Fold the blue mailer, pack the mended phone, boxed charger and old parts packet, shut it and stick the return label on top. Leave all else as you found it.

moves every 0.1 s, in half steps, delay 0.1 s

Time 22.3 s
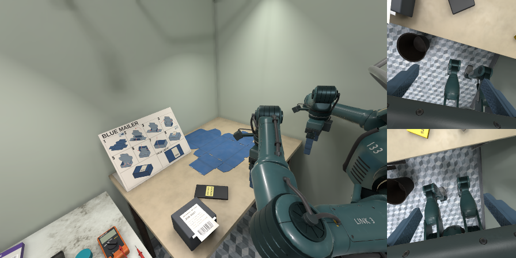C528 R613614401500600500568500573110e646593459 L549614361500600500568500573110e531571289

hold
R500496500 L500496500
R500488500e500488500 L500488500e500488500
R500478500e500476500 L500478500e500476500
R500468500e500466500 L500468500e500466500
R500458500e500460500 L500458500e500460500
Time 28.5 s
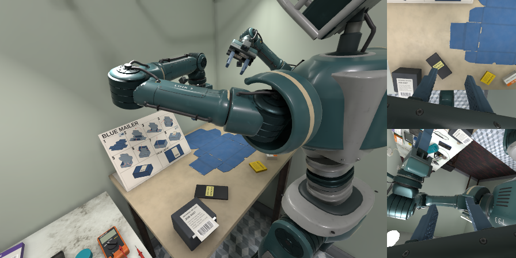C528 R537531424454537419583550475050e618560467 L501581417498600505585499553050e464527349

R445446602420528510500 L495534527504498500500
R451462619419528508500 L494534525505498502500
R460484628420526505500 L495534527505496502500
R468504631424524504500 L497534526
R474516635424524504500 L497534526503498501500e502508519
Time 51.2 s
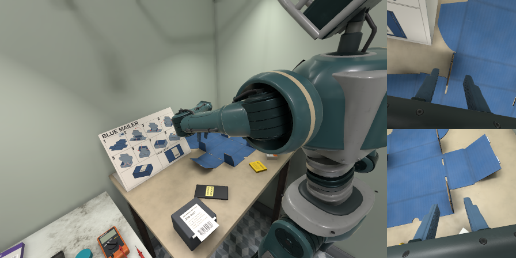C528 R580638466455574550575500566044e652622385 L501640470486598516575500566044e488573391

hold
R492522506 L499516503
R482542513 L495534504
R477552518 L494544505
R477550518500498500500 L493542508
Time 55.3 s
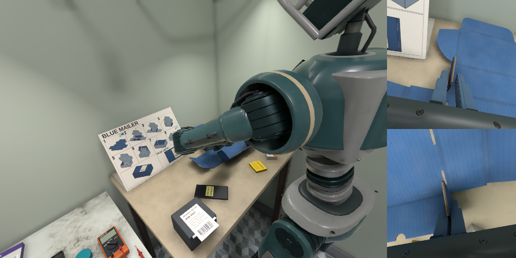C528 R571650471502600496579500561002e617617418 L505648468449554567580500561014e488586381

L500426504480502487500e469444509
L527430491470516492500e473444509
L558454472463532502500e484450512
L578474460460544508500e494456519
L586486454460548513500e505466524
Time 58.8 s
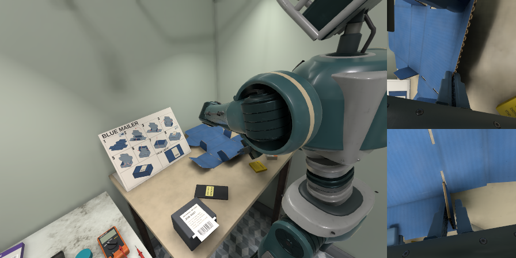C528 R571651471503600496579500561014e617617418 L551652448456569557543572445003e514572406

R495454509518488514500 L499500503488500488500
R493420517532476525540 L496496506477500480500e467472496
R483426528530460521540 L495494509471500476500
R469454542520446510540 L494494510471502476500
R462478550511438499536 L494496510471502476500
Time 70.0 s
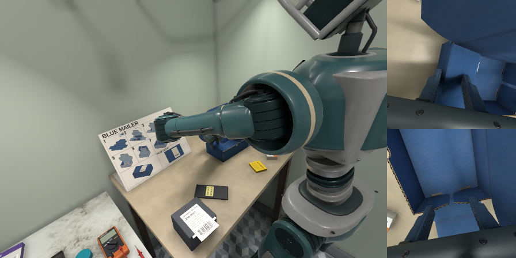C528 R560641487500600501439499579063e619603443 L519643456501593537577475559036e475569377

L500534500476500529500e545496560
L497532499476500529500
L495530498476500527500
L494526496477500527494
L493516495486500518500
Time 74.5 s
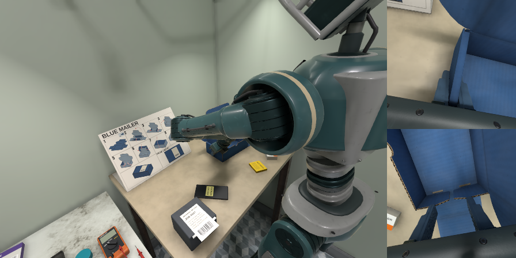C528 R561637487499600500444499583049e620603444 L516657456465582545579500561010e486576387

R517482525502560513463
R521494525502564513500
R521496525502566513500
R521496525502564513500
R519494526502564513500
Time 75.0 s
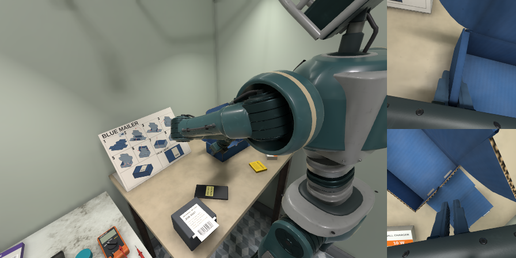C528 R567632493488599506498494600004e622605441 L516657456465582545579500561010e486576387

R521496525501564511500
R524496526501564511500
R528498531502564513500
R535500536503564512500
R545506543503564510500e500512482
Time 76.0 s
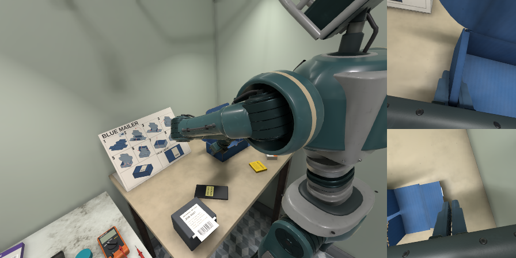C528 R590634512486596524579496561004e628611436 L516657456465582545579500561010e486576387

hold
hold
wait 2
R496506506
hold
hold
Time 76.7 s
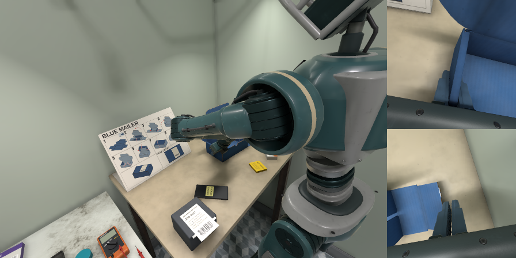C528 R590634513487596525579495561004e628610437 L516657456465582545579500561010e486576387

hold
R502550499495502504500
R506592495491502509500
R503600492490502512500
R488572490490502512505
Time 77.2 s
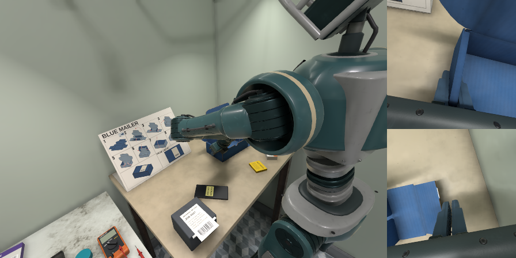C528 R590644512484596522579499561004e630612434 L516657456465582545579500561010e486576387

R470516479486500518500
R457462472484500521512
R454446469482500522500
R455454471480500523517
R458464474482500522500
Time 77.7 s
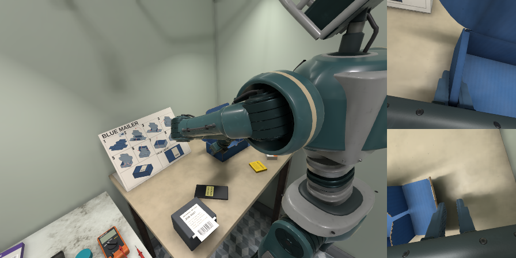C528 R583645506468594511578520559020e627613432 L516657456465582545579500561010e486576387

R457474472482500522519
R455482471482500522500
R457490472482500522520
R458502474482502522500
R461512475483502519520
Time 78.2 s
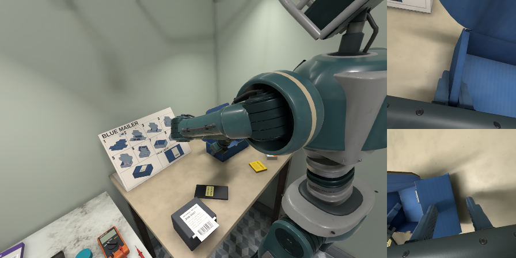C528 R572637498448586496571545554056e621612431 L516657456465582545579500561010e486576387

R464516477485500519500
R472518483489500514509
R478518486495500504500
R481516489502500495488
R481512489509500487500
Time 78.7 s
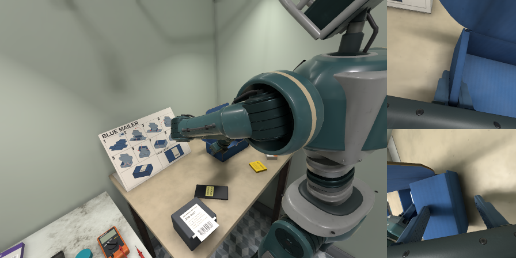C528 R564640492436576487563561548080e617613427 L516657456465582545579500561010e486576387

R482506491515500481480
R485502492516500479500
R485500492515500480484
R482500491513500480500e484500486
R482502491513498480490
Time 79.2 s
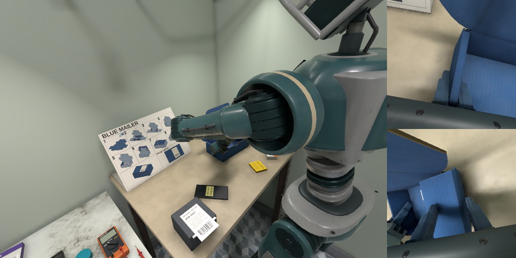C528 R560640488449586497572544554046e615615423 L516657456465582545579500561010e486576387

R486506494515498481500
R487510495515500481500
R489520496518500478500
R493530499520500472500
R497534504521500470500
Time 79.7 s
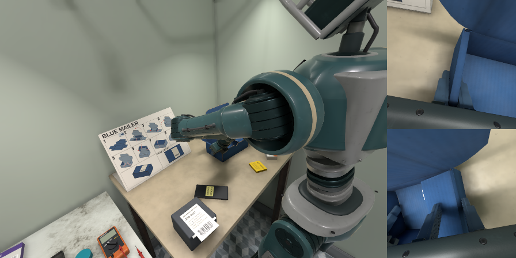C528 R556642486466594510578521559036e613615420 L516657456465582545579500561010e486576387

R500536504521500470500
R503536507522500472500
R506532508520498472494
R506520508512500483500
R503512507504500494490
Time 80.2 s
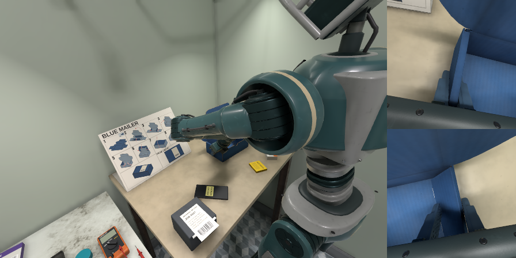C528 R557649487493595530579487560034e613615419 L516657456465583545579500561010e486576387

R503510505
R502508504498500501490
R503508505496500502490
R502508504495500503490
R502508504492500506490
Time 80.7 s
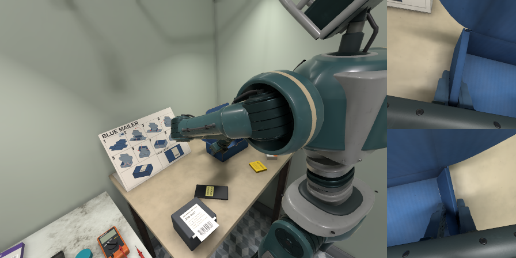C528 R558649488494595531579485560022e614615419 L516657456466583545579500561010e486576387

R502506504489500510490
R502506504490500512491
R502506504490500512491
R502506504494500505492
R502506504497500499493
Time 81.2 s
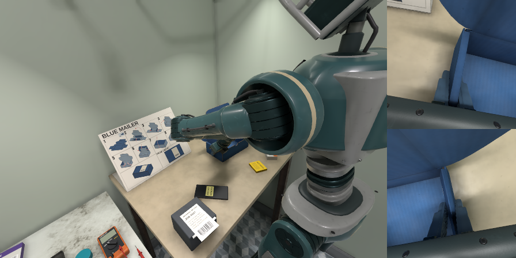C528 R558649488483596523580500560014e615616419 L516657456466583545579500561010e486576387

R502508504499500498493
R500506504499500498493
hold
hold
hold
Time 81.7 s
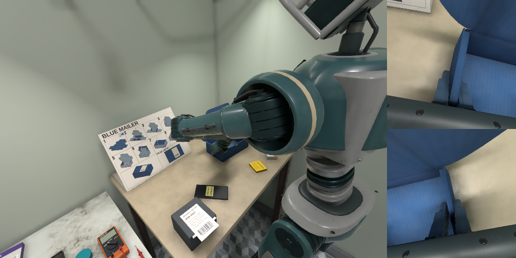C528 R558649488482596522580501560012e615616419 L516657456466583545579500561010e486576387

R499506503
hold
hold
hold
hold
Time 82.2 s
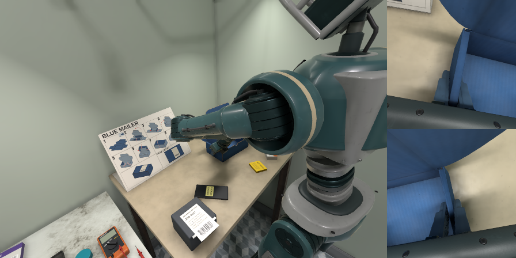C528 R559649488483596523580500560011e615616420 L516657456466583545579500561010e486576387

hold
hold
hold
hold
hold
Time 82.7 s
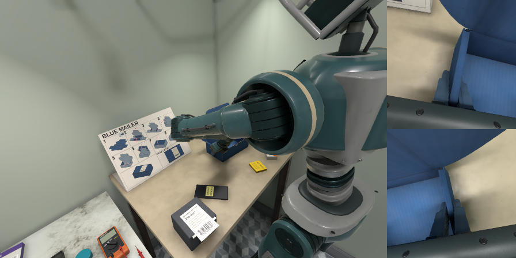C528 R559649488483596523580500560010e615616420 L516657456466583545579500561010e486576387

hold
hold
hold
hold
hold
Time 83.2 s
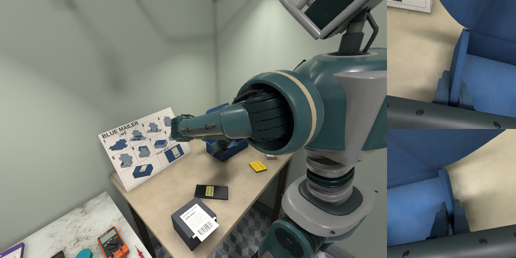C528 R559649488483596523580500560010e615616420 L516657456466583545579500561010e486576387

hold
hold
hold
hold
hold
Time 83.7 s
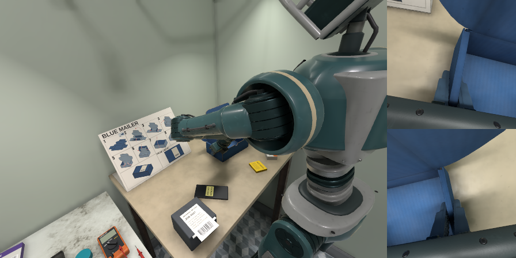C528 R559649488483596523580500560009e615616420 L516657456466583545579500561010e486576387

hold
R495512503511500508500
R494518505521500516500
R494522505526500521506
R494526505526500521500
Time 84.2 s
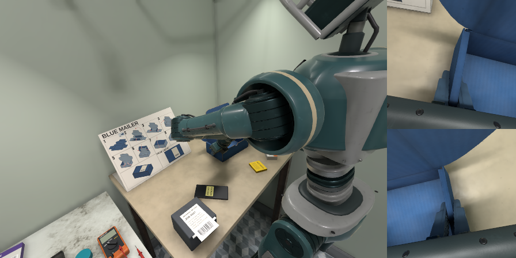C528 R559649488477593530580500560009e618618416 L516657456466583545579500561010e486576387

R494530505522500518500
R494532505518500514500
R495538503508500507500
R496542502
R496546502497500499500
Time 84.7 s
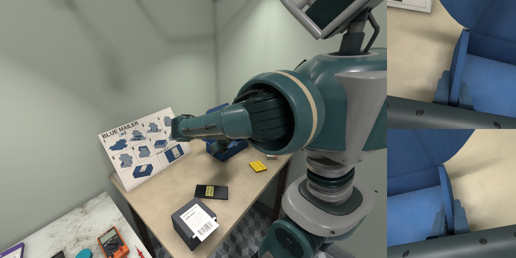C528 R558651489464580548580500560010e626622407 L516657456465583545579500561010e486576387

R497544499
R497540499
hold
hold
hold
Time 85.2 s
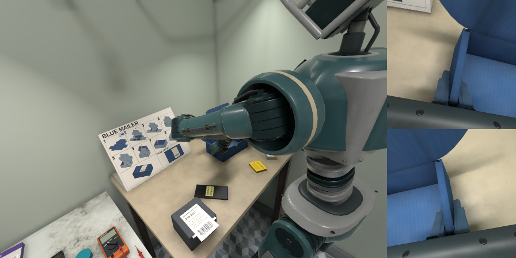C528 R558654489465581547580500560010e626622407 L516657456465583545579500561010e486576387

R497536499
R497538499
R497540499
hold
hold
hold
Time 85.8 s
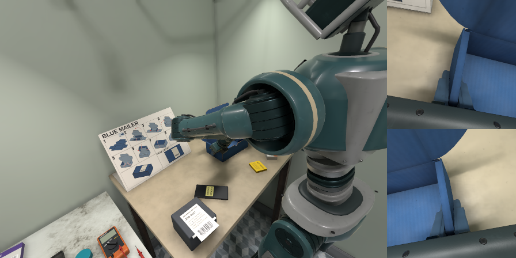C528 R558655489465581547580500560009e626622407 L516657456465583545579500561010e486576387

hold
R497538499498500501519 L496532500504500505518
hold
hold
hold
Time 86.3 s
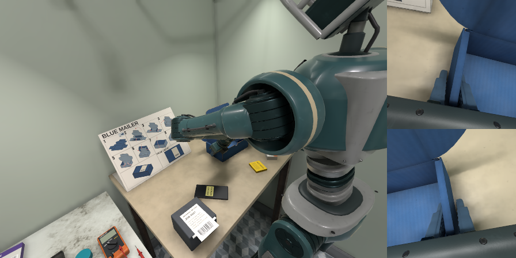C528 R558655489465582546580500561024e625622408 L516657456466583545579500561022e486576387

R497534504504500500500 L496530500503500507500
R500530504509500496500 L494528501499500512500
R501526506512502492500 L491526500496500515500
R501522506512502492500 L490524503497502517500
R500520504510502493500 L490522503496502515500
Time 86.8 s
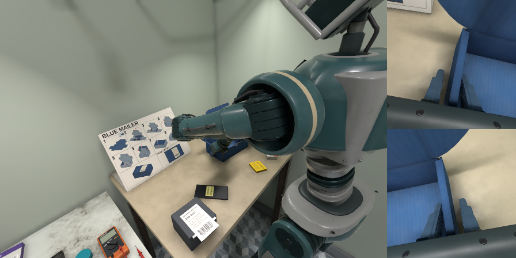C528 R558655489467582547579496561028e625622408 L516657455464583543579503561028e487576388

L493524503499500512500
hold
hold
R496522502503502501500 L495524504
R496512502501502502500 L495508504504498503500e503496505
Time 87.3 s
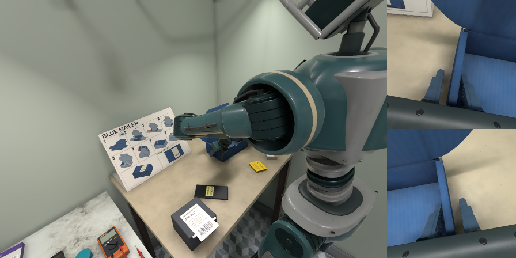C528 R559655490471581551579490561028e625622407 L515657455460582541580510559028e488576389

R496486500498502505500 L499468507507498497500
R496460500495502509500 L504424505508498489500
R498438496495502507500 L515400490499500485500e464444486
R503434492492502502500 L508408476490500485540e464442482
R506440490488502497500 L477432462489500487540e453452458
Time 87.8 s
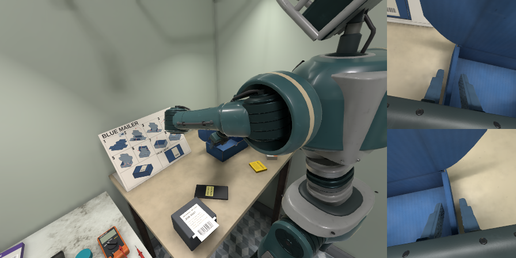C528 R558645489468582547579496561028e624622408 L517640454467585541580502560028e482568387

R509446491487498495500 L450458448492506493540e449462440
R509456491489492492500 L447480441491524500540e447466428
R511468495495484489472 L460492441489542505540e457472430
R511482499498478487500 L477498444487554506540e464468435
R510490502501474488500 L490498447486560509535
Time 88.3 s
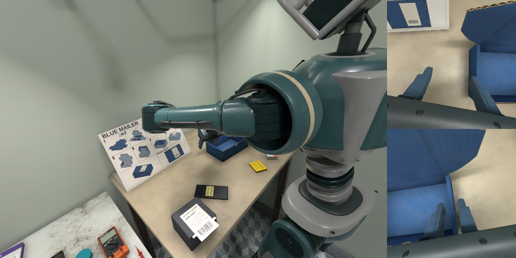C528 R561633487471588537574496567019e621619414 L506632440477589539591505541071e469557371

R509492505502468486500 L494500447485562510500
R512494505504464485500 L495500449485562510500
R512496505504464485500 L495500449485564510500
R512498505504464485500 L497498448485564510500
R511498508506462484500e509494518 L497498448484564508500e491470462
